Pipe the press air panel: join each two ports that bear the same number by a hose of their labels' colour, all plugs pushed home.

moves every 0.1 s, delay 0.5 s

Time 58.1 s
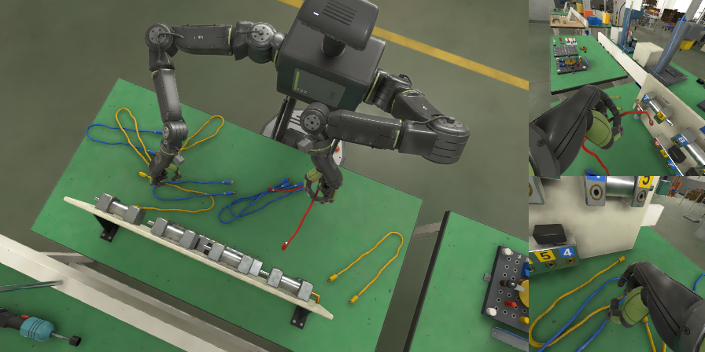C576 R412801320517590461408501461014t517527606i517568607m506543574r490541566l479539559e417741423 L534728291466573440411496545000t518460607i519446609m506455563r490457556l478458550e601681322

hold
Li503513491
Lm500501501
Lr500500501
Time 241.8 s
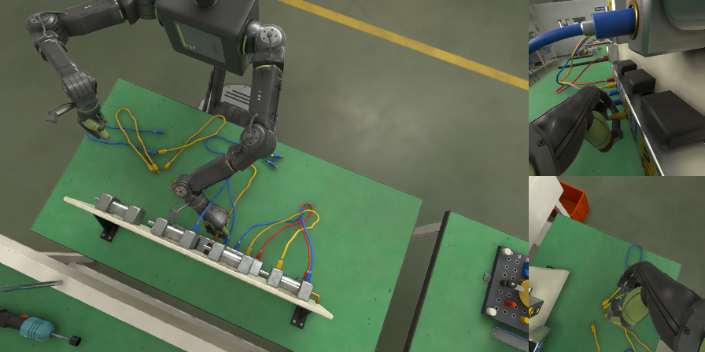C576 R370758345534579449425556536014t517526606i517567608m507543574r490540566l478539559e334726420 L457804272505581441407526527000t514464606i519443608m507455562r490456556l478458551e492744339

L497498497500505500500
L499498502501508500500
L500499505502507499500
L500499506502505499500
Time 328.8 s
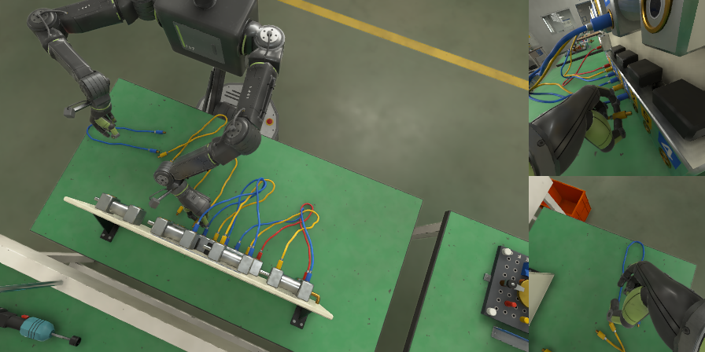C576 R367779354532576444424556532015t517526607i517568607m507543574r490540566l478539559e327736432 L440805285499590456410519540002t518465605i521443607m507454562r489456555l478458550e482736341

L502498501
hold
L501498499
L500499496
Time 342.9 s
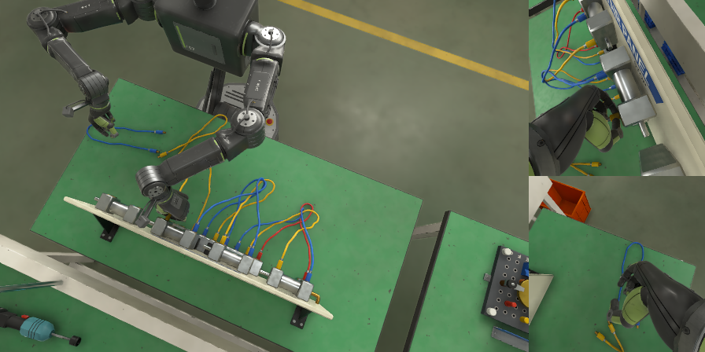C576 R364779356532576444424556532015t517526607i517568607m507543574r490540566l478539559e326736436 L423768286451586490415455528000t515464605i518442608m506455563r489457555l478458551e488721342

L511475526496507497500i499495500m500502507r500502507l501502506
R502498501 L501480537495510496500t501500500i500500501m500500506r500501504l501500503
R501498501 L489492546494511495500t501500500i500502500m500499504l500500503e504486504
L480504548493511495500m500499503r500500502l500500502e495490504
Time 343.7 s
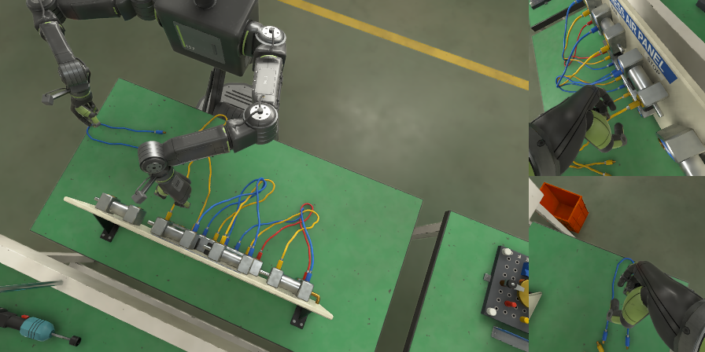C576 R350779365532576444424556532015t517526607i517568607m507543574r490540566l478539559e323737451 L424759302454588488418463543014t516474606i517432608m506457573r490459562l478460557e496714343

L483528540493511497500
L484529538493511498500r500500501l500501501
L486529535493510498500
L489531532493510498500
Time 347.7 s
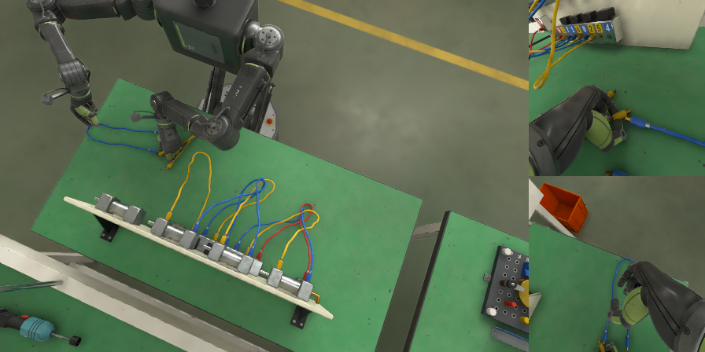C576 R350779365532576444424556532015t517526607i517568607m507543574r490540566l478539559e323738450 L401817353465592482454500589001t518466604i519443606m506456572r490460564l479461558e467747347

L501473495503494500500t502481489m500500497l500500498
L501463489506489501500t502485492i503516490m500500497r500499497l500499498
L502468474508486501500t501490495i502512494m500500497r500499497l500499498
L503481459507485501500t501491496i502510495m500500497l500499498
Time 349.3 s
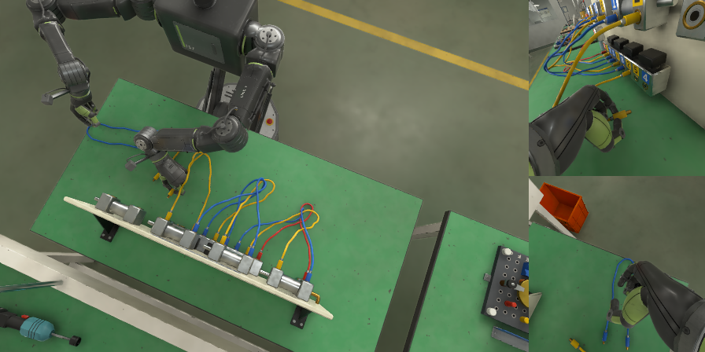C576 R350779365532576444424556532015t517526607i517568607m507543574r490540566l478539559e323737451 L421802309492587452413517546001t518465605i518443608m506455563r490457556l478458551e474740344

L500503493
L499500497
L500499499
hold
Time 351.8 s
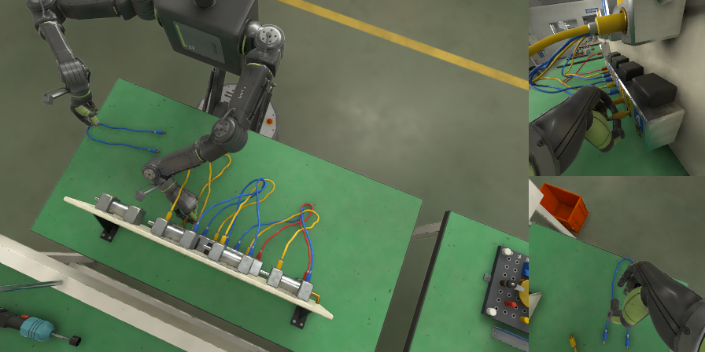C576 R350779365532576444424556532015t517526607i517568607m507543574r490540566l478539559e323738450 L430805286502583444411526536001t517465605i519443607m506455563r490457556l478458551e473744345

L494495492499497500500
L494496490499497500500
L494496489498498501500
L494498490499498501500t505478486i505523484
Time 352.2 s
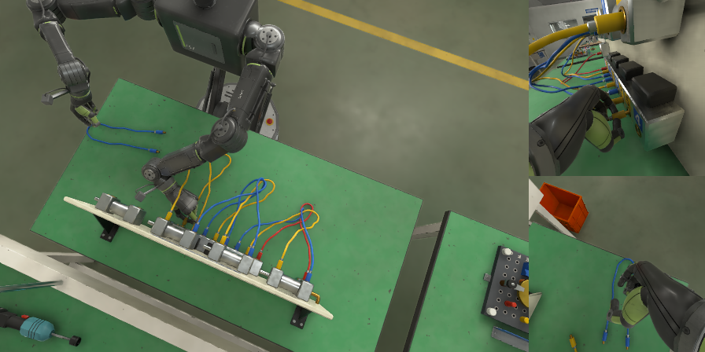C576 R350779365532576444424556532015t517526607i517568607m507543574r490540566l478539559e323738450 L429805285502583444410526536001t516465605i519443607m506455563r490457556l478458551e472744345

L494498490499499501500
L494498489e493507505
Le495507503
hold
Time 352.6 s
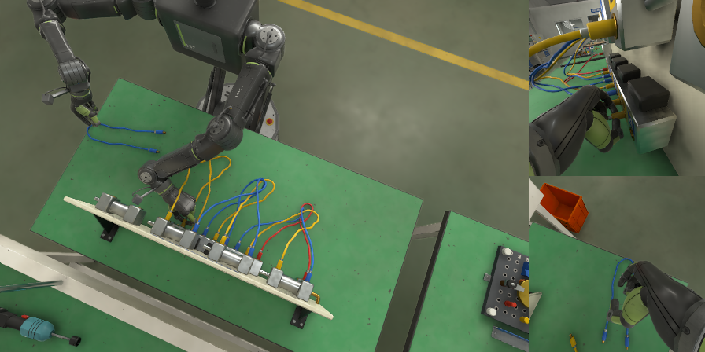C576 R350779365532576444424556532015t517526607i517568607m507543574r490540566l478539559e323738450 L428804284504582443409526531000t515464604i518442607m506455563r490457556l478458551e468746347

hold
hold
L498499496500503500500
L500499501501505500500
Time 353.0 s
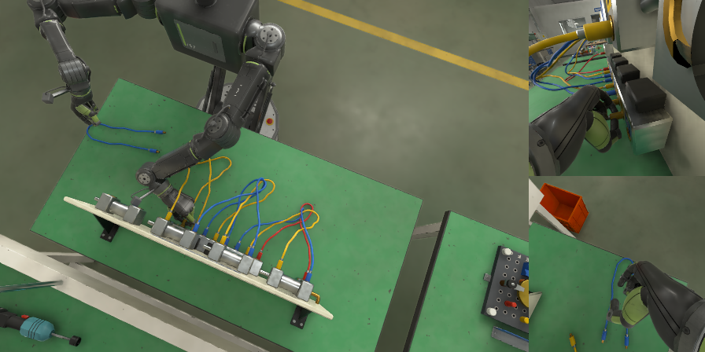C576 R350778365532576444424556532015t517526607i517568607m507543574r490540566l478539559e323737450 L428804283505582443408526529000t512463604i518442608m506455563r490457556l478458551e466748348

L501499504501505499500
L501498505501504499500
L501498505
hold
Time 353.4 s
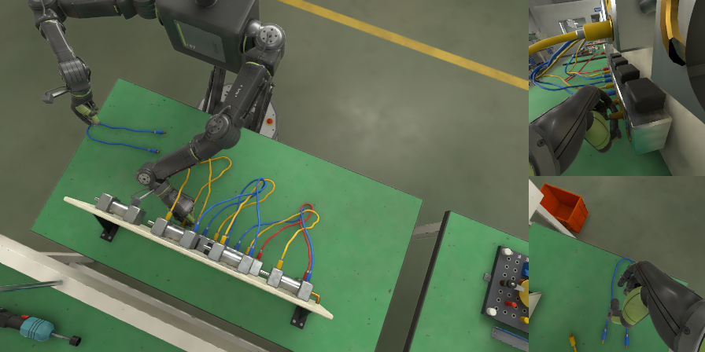C576 R350779365532576444424556532015t517526607i517568607m507543574r490540566l478539559e323737450 L428804283504582442408526530000t512463604i518442608m506455563r490457556l478458551e468748347

hold
hold
L500499502t505478486i505524483
L500499501t504484491i503517488m500500503r500501502l501501501
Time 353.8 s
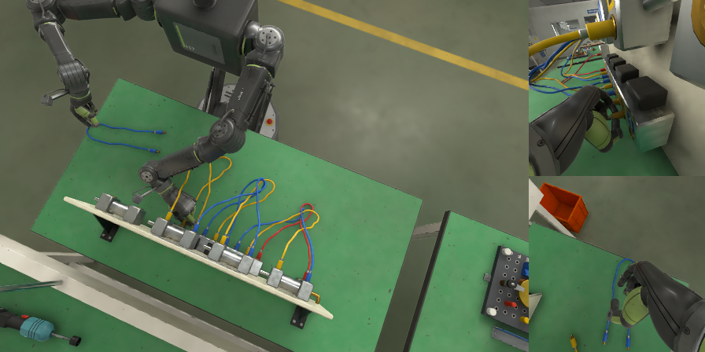C576 R350779364532576444424556532015t517526607i517568607m507543574r490540566l478539559e323737450 L428804284502582443410526535000t515464605i519442608m506455563r490457556l478458551e472746345

Lt503498499i501503496m500501506r500501504l501502505
L501498501500500500500t502508502i499492499m500501511r500502508l500501505
L501495504t501510503i498490500m500501508r500501505l500501507
L502490510t501511503i498491500m500500505
L504487522t500504500i499496500r500500502l501501503
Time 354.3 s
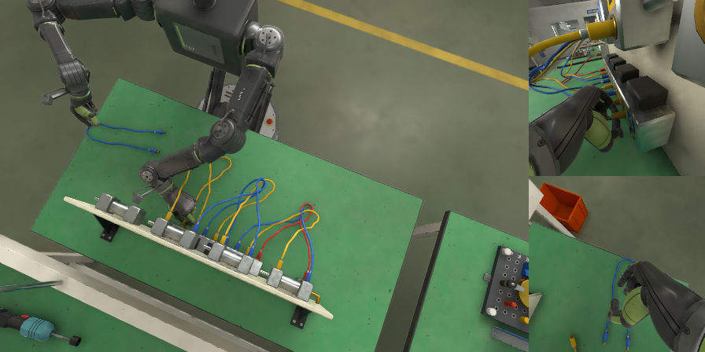C576 R350779365532576444424556532015t517526607i517568607m507543574r490540566l478539559e323737451 L428804284502582443410527535000t515464605i519442608m506455563r490457556l478458551e472746345

L504485534
L493489540i500501500r500500502
L479495541500502501500e482494507
L469499539502510503500r500501501e482492506
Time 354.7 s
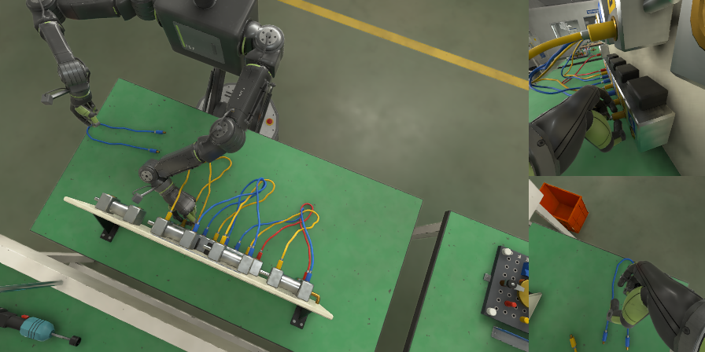C576 R350779365532576444424556532015t517526607i517568607m507543574r490540566l478539559e323737451 L428803285502582443410527535012t517472607i518434608m506457573r490459563l478460558e472745345

L467500534504518505500r500501501e494491503
L468500532505523506500e501490500
L469501531506525507500
L469503531507525507500
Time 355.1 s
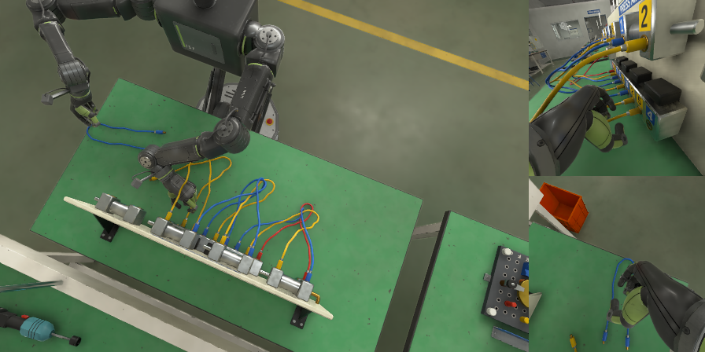C576 R350779365532576444424556532015t517526607i517568607m507543574r490540566l478539559e323737451 L426798299501582443410526536015t517474607i517432607m506457574r490459565l479461560e472741345

L470508530508525506500
L474516525508524505500e508511496
L481523518507522504500e510516496
L491522510505515503500e508515497
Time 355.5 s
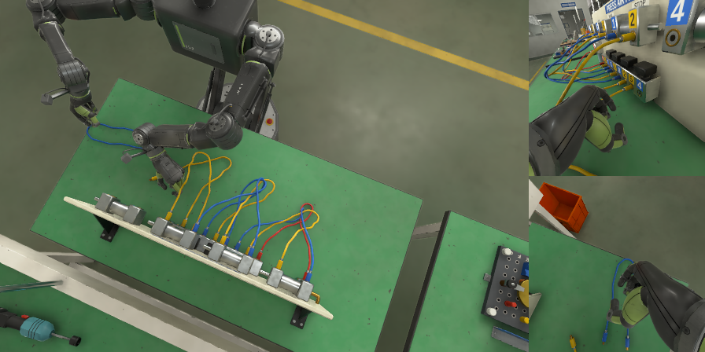C576 R350779365532576444424556532015t517526607i517568607m507543574r490540566l478539559e323737450 L410799315480584450422518560015t517474607i517432607m506457574r490460566l479461560e471737345

L498517504502507501500
L501510502501503500500
hold
hold
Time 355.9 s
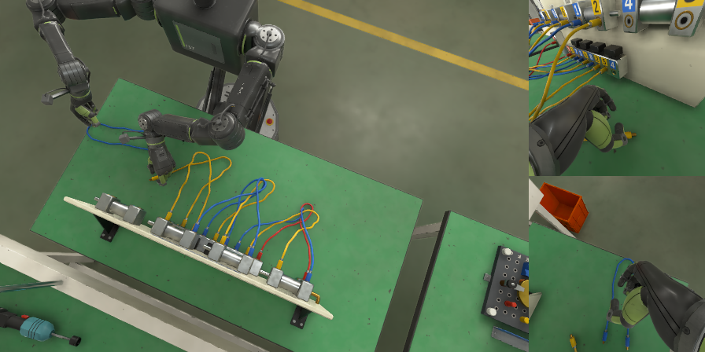C576 R350779365533576444424556532015t517526607i517568607m507543574r490540566l478539559e323737450 L397805327459587471448504586015t517474607i517432607m506457574r490460566l479461560e473740344

hold
hold
hold
L503502497502504496500
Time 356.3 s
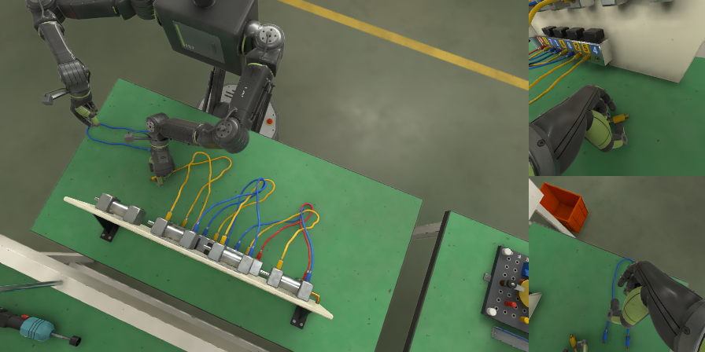C576 R350779364532576444424556532015t517526607i517568607m507543574r490540566l478539559e323737451 L395811329455587479458500591015t517474607i517432607m506457574r490460566l479461560e475743344

L505505495503507493500
L505508497502505495500
L503511500501502498500
L501510501
L501507501
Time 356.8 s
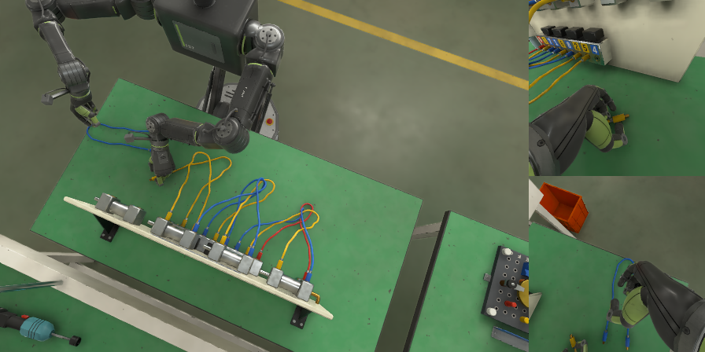C576 R350779365532576444424556532015t517526607i517568607m507543574r490540566l478539559e323737451 L395812329457588481460500592015t517474607i517432607m506457574r490460566l479461560e475742344

L501503500
hold
hold
hold
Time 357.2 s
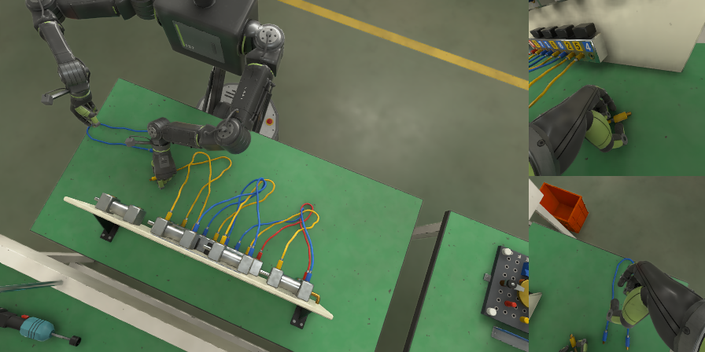C576 R350779364532576444424556532015t517526607i517568607m507543574r490540566l478539559e323737451 L396816328460591485464500593015t517474607i517432607m506457574r490460566l479461560e475744343

L501501501t500495500i500505500
L501502502
L501502502i500505500
Li501505500
hold
Lt499498500i500504500
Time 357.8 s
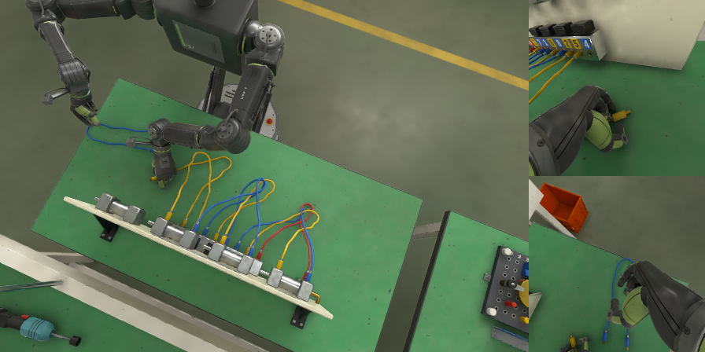C576 R350779365532576444424556532015t517526607i517568607m507543574r490540566l478539559e323737451 L396817328460591485465500593015t517474606i517432607m506457574r490460566l479461560e475744344

Lt499497501i500504501
Lt499497501i500504501
Lt500497499i501503499
Lt501488494i502511493m500500498r500499498l500499498
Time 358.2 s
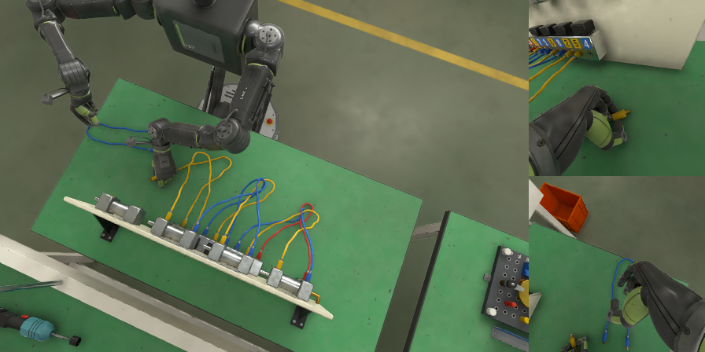C576 R350779365532576444424556532015t517526607i517568607m507543574r490540566l478539559e323737450 L396817328460590485464500593007t518469606i518439607m507457574r490460566l479461560e475744344

R502500501 L501501501t502479487i504519486m500500497r500500497l501500497
R509502503500499501500 L501495501t503476485i505522484m500500497l501500497
R516505505500496502500 L501486500501499501500i505521486m500500497r500500497l501500497
R520507505500488504500 L502475500505494503500t502480489i504518489m500500497r500500497
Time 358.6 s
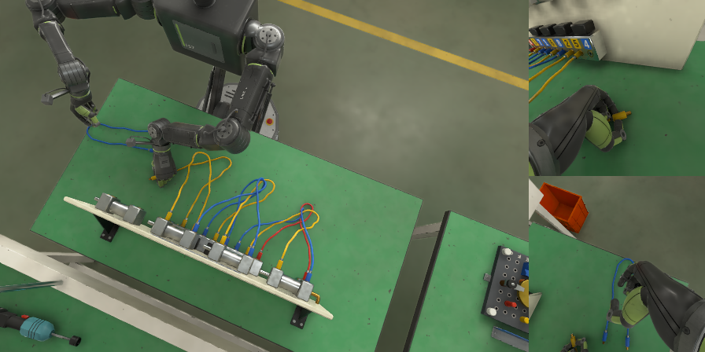C576 R350779365532576444424556532015t517526607i517568607m507543574r490540566l478539559e323737450 L396817328460590485464500593003t518468607i518442608m507457574r490460566l479461560e475744344

R521508505500480506500 L502468501511489504500t501485491i503515491m500500497r500500497l500500498
R522509505500475508500 L500464500515486506500t501489494i502511494m500500497r500500497l500500498
R523509506499473509500 L497462498516484508500t501488494m500500497l500500498
R523510506498473509500 L496463497516483509500t501489494m500500497r500499497l500499498
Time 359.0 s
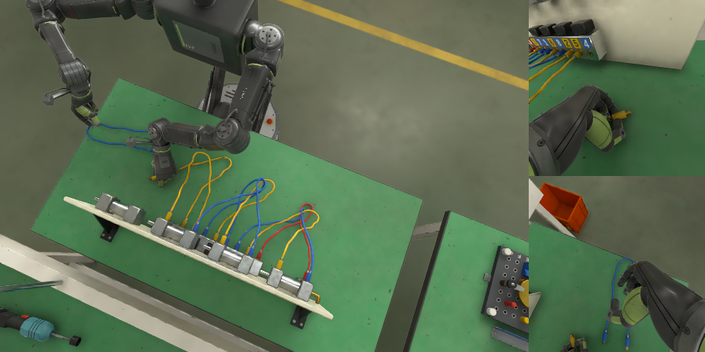C576 R352780365532577445423555531015t517526607i517568607m507543574r490540566l478539559e323737450 L396816328460591485464500593001t518465605i519443607m507456571r490460563l479461557e475743343

R523511505497472508500 L495463496516483510500m500500497l500499498
R523511505496472508500 L493464494515483511500r499499498
R524510505495473508500 L492464493515482512500m500499498r499499499l500499499
R523511506494473507500e500503506 L491464493514483512500t502488493
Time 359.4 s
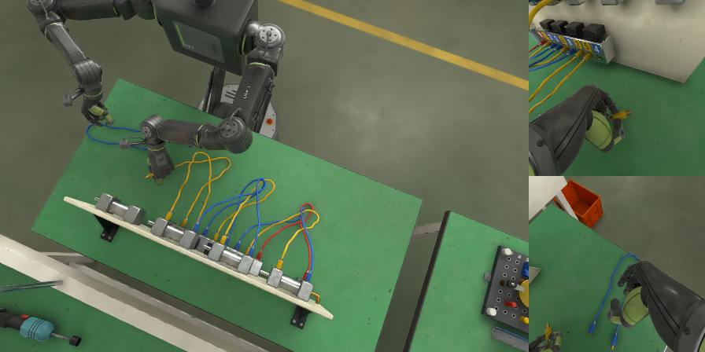C576 R361784368540580456412547506015t517526607i517568607m507543574r490540566l478539559e323739450 L396802328455589493450481584001t518466606i518443608m507456567r491460559l479461554e478737342

R523511505494473506500e499502507 L491465491513483513500t501489494m500499499r500498499l500499499
R523511505493473506500 L491469489511484513500t501488493i502512493
R523512505493473505500 L491473488510486512500t501489494i502511494
R522514505492473504500 L493482489506491509500
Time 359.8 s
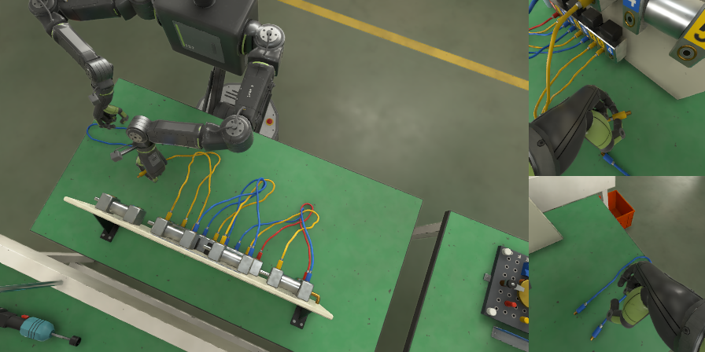C576 R371790370545584470413535466015t517526607i517568607m507543574r490540566l478539559e323741452 L392787326443582500435455561001t518466606i519443608m507456564r490459557l479460552e479734342

R521514504492473503500 L495490491503495505500t503489494
R521515504491473503500 L498495494
R520516504491473502500 L500498497
R517516504491474501500 L501499499
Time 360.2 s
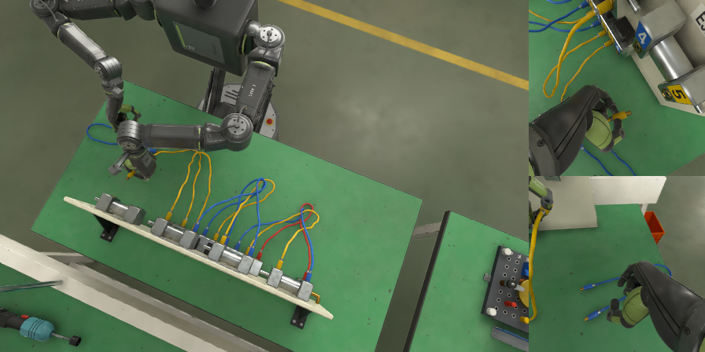C576 R380795372547586481432522431015t517526607i517568607m507543574r490540566l478539559e322743454 L387772322428570499434433534001t517466606i523444608m507455563r490457556l478458551e479732342

R514516503492478500500
R510515502495485500500
R506512501497492500500e500500495
R503507501e500498496
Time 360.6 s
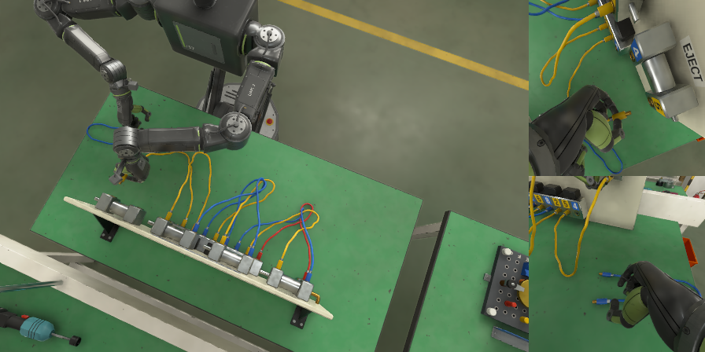C576 R389802374548587491465510407015t517526607i517568607m507543574r490540566l478539559e323747457 L385768318424565497436427526001t517466606i518443608m507455562r490457556l478458551e478732343

Re500500499
R501499501500500500500
hold
hold
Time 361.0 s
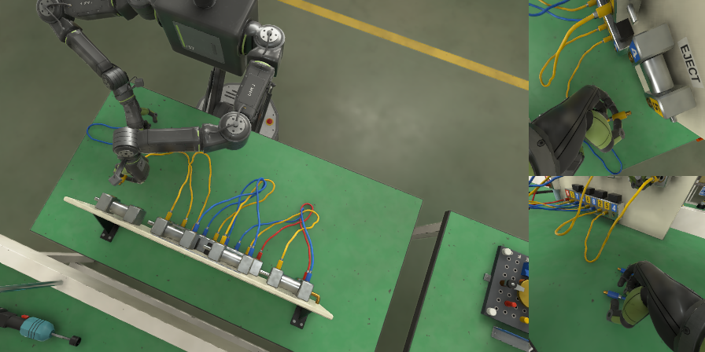C576 R394810375550587497493501400015t517526607i517568607m507543574r490540566l478539559e323748456 L385768318424565497437427527001t517466606i519443608m507455562r490457556l478458551e478732343

L501499500
hold
R502500500500500501500 L501499499
R502504496501501505500 L500498494502498499500
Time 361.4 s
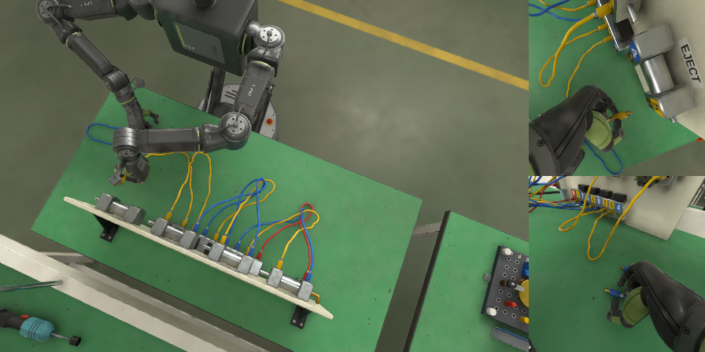C576 R394811376550587497494500400015t517526607i517568607m507543574r490540566l478539559e323748456 L385768318424565497436427527001t517466606i519443608m507455562r490457556l478458551e478732343

R501508492501503509500 L498497488504497499500
R501510493 L495497486504496499500
R501510497 L494497486504496498500
R501509500 L495497488
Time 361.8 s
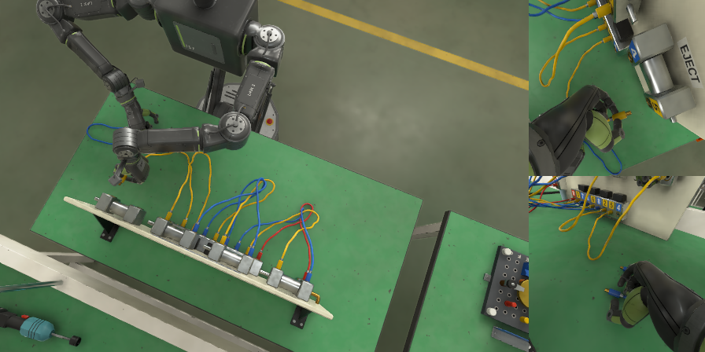C576 R394811375550587497494500400015t517526607i517568607m507543574r490540566l478539559e323748456 L385768317424565497436427527001t517466606i519443608m507455562r490457556l478458551e477732343

R501507501 L497498491
R502504501500500501500 L499499492
L499499493
L500499495
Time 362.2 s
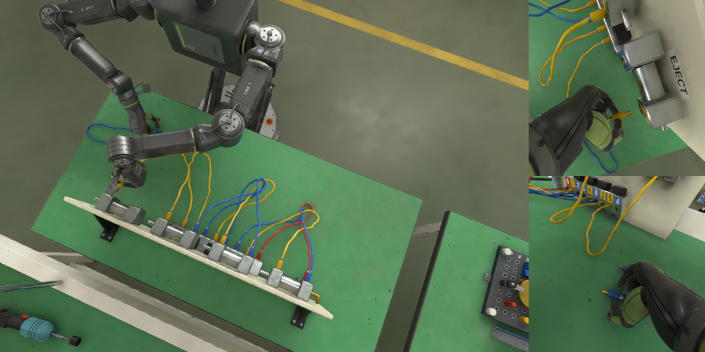C576 R394816373543590496491500400015t517526607i517568607m507543574r490540566l478539559e324751451 L382768311426567497433428519001t517466606i519443608m507455562r490457556l478458551e470731346

Lt504488494
Lt504486492i503514491e499496502
Lt505483491i504516490
Lt505481489i504518488
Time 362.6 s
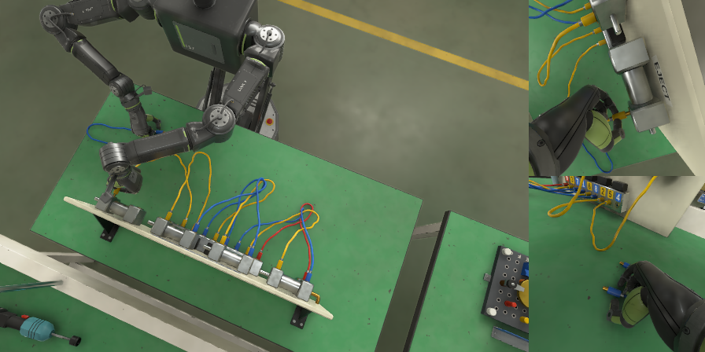C576 R394818373542591496491500400014t517526606i517568607m507543574r490540566l478539559e324753451 L381768308427568497433428518001t517465606i519443608m507455562r490457556l478458551e466730348

Lt505479487i505519487
Lt505477485i505521485
hold
R500500499
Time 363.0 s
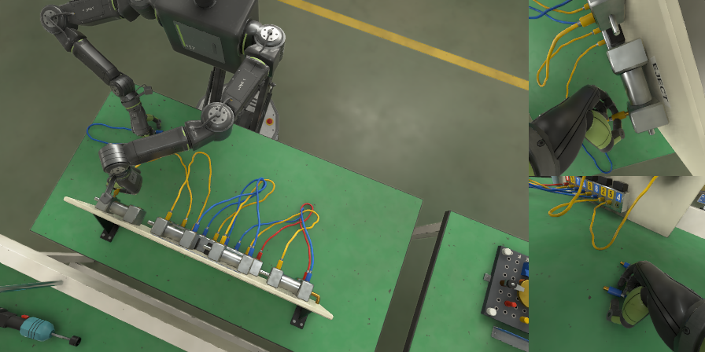C576 R394818373542591496491500400014t517526606i517568607m507543574r490540566l478539559e324753450 L381768308426568497433428518001t517465606i519443607m507455562r490457556l478458551e465729349

hold
hold
hold
R501500501t500505500i500495500 L500499495500499500500
R501501502 L498499492
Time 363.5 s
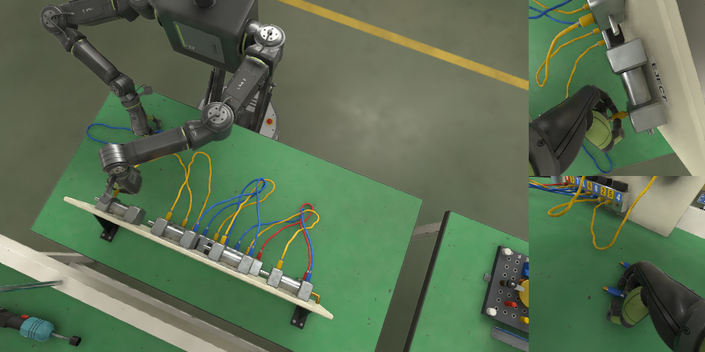C576 R394818373542591496491500400014t517526606i517568607m507543574r490540566l478539559e324753450 L381768308426568497433428518001t517465606i519443607m507455562r490457556l478458551e465729349

Rt500504500i501495500 L497498490501499500500
Ri501495500 L497498488
Rt500501500i501495500 L496497487t504478486i505522484
Rt500501500i500495500 L496497485
Rt500502500i500495500 L496498486499499501500
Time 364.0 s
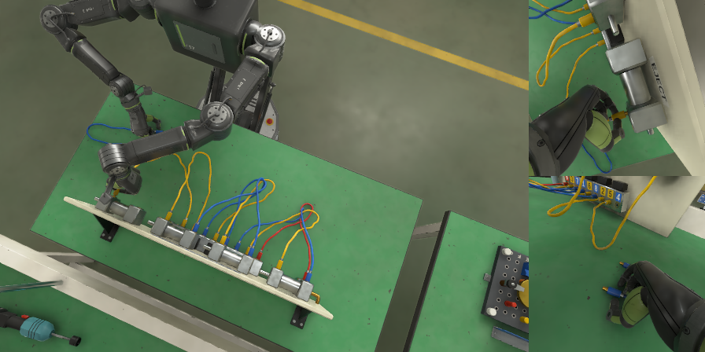C576 R394818373542591496491500400011t518528606i517566608m507543574r490540566l478539559e324753451 L380768307427568497433428518001t517465606i518443607m507455562r490457556l478458551e463729350

Rt500501500i499500500 L496498487
Rt501508496i502492495m500500499r500500499l501500499
Rt502517491i504485490m500500497r500500497l501500497 L498497493499500500500
Rt502520489i504482488
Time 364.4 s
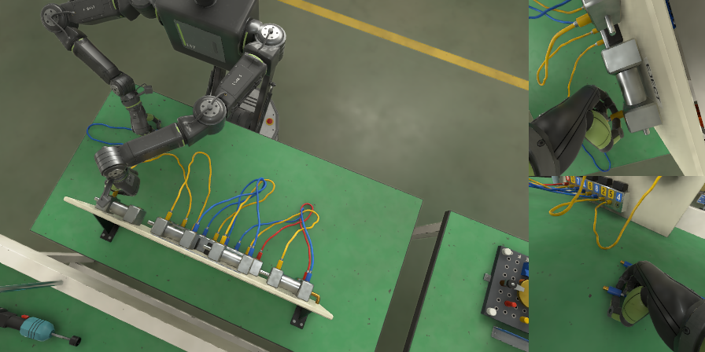C576 R394818374542591496491500400005t518532606i519560608m507543574r490540566l478539559e324753451 L379767306427568498432428516000t514463604i518441608m507455562r490457556l478458551e457728354

Rt501516492i503485491m500500497r500500497l501500497
Rt501512494i502488494m500500497r500500497l501501498
Rt501510495i502490495m500500497l501501498
R499501497i500489494m500500497r500500497l500500498
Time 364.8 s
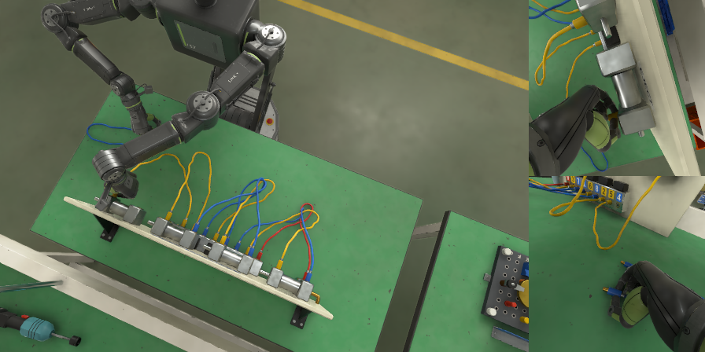C576 R394818374542591496491500400002t518533605i519557607m507543573r490540566l479539559e324753451 L379767304427568497432428515000t512462604i518440608m507455562r490457556l478458551e454728356

R498502496m500500497l500500498
Rm500500497r500501497l500500498
Rt502512493i502488493m500500497l500501498
Rt502515492i503486491r500501498
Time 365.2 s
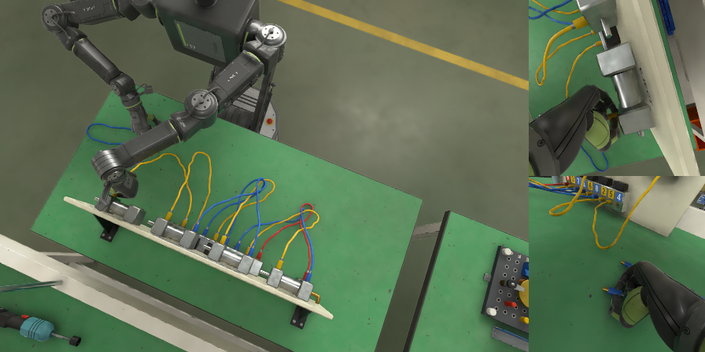C576 R394818374542591496491500400001t518534606i523557608m507544569r490540561l479540555e324753451 L379767304427569497432428515000t511461604i518440608m507455562r490457556l478458551e453728357

Rt502517490i504484489m500501498r500501498l500501499
Rt502520488i504481487l500501499
Rt502523486i505479485m500501499r500501499 L499497497498501501500
Rr499502499 L502498502
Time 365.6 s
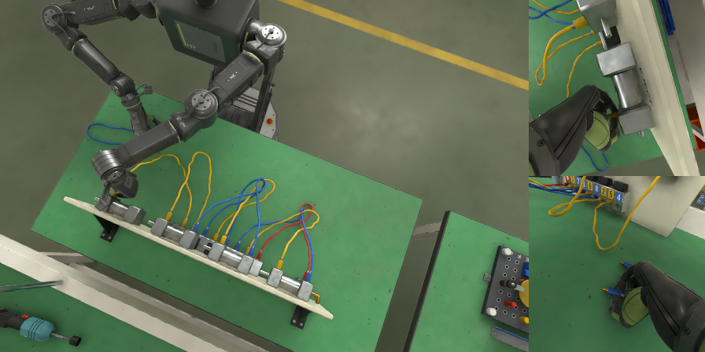C576 R394818373542591496491500400001t518534606i519557607m507544565r490540558l479540553e324753451 L379767304427569497432428515000t511461604i518440608m507455562r490457556l478458551e453728357

Rt502523485 L503498504498502501500
L503498504
L502498504
hold
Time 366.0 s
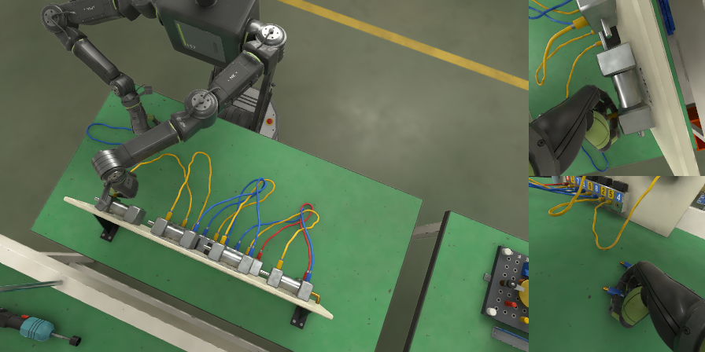C576 R394818373542591496491500400001t518535606i519557607m507545563r490541556l478542551e324753450 L379767304427569497432428515000t512461604i518440608m507455562r490457556l478458551e456728355

hold
R500501499 L501498501t504486491i503516490
R499501498500500500500 L501499500t501496498i501505498
R499501498 Lt500501500i500499500
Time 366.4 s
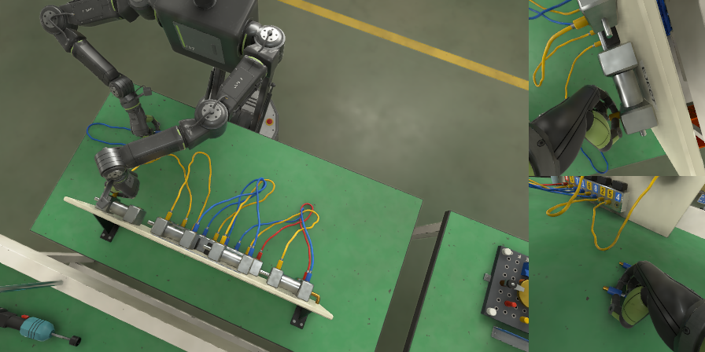C576 R394818372542591496492500400001t518535605i519557607m507545563r490543556l478542551e324753451 L379768305426568496433428518000t514463605i519441608m507455562r490457556l478458551e462728350

L502498501t500503500i499497500
L504497503t501506500i499494499m500500501r500500501l500500501
L510493507t502511501i499492499m500501505r500502504l500501503
L520485514498500499500t502508501m500501506r500501504l501503504
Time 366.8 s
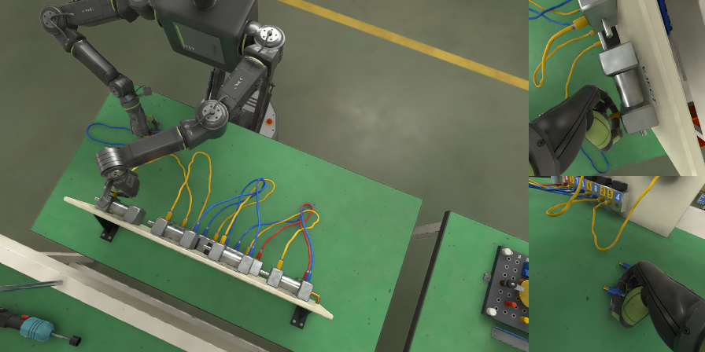C576 R394818372542591496492500400001t518535605i519557607m507545563r490543556l478542551e324753450 L379768305427568497433428518000t514463605i519441608m507455562r490457556l478458551e461728351

R501500500 L528477520497500498500t502504501i500497500m500500506r500502506l500501504
R501496500 L533473525497500498500i500501500m500500506l500501502
R501490500 L535472527497501497500i500501500m500500505r500500504l500500502
R501477500500501500500t502521487 L539475523497501497500r500500502
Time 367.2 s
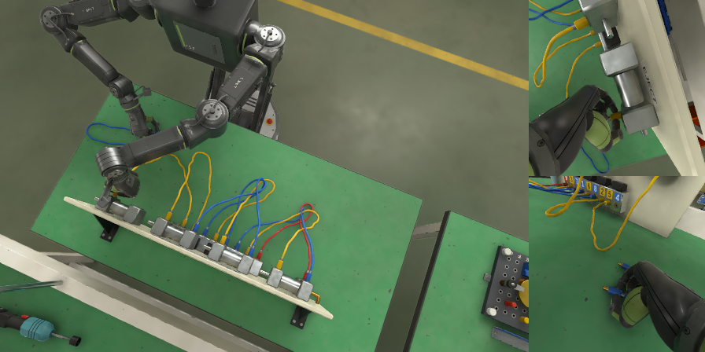C576 R393818372542591496492500400001t518535605i519557607m507545563r490543556l478542551e324753450 L380767306426568497433428518007t515468605i518436608m507455563r490457556l478458551e465728349

R500466500501504499500t501516490i504483488m500501499r500501499l500500499 L544479518497501497500r500500502l501500502
R499462499502511497500t501512493i503486492m500501498r500501498l500501499 L549482511497501497500m499500501r500500502
R498464498504517495500t500509495i502489494r500501499 L551484505497501497500r500500502l500500502
R497470498505520494500m500499500 L552486500497500497500m500500501l500500502
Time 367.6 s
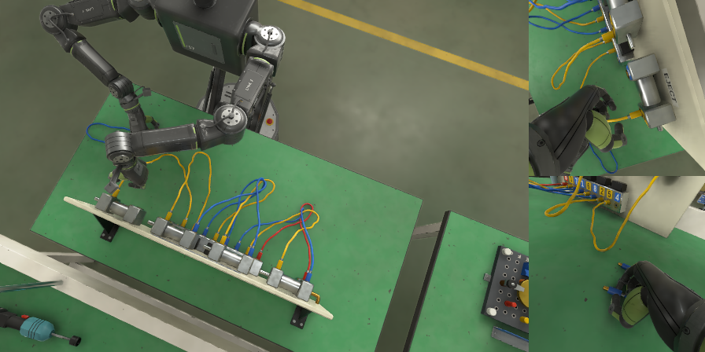C576 R393817371542591496491500400001t518535606i519557607m507545563r490543556l478542551e324752450 L391757314428569493431431521015t517474606i518432608m507456571r490460563l478461555e481722343

R497478498505521493500t501512493i503487492r500500501l501499501 L550487499497500497500
R497483498504521494500m500500501e500494494 L548487498497501497500e541488507
R497487498504519495500t500510495i502489494 L546489498498501497500e539488509
R498490498503514496500 L544489498498500497500
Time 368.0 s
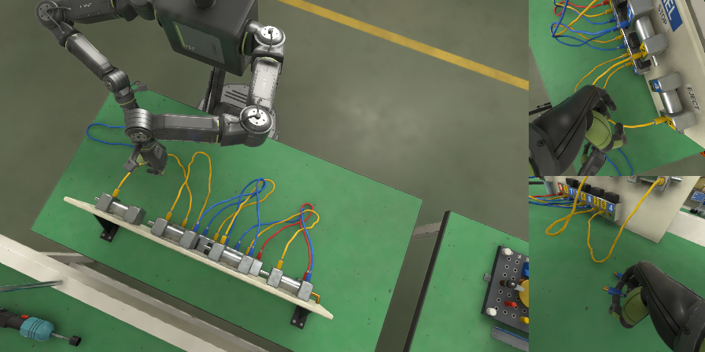C576 R392803371544589493480502402002t518535606i518557608m507546561r490544555l478542550e323747452 L411749320431572490429435526015t517474606i517432608m506456574r490459565l479461558e499719341

R500494499502509497500 L541491497497500497500
R500497500 L537491497497501498500e530495511
L533492497498501498500e527491513
L524493499e518496509
